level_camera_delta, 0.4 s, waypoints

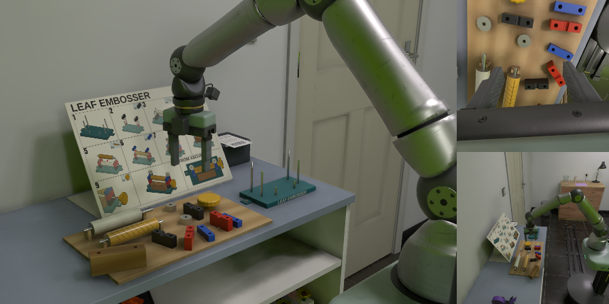R -84 412 1150, 0 100 0, 86 0 -50, 72. Base. Camera 576, 0 32 95, 100 0 0

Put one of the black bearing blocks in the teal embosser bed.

R502596551501532501500
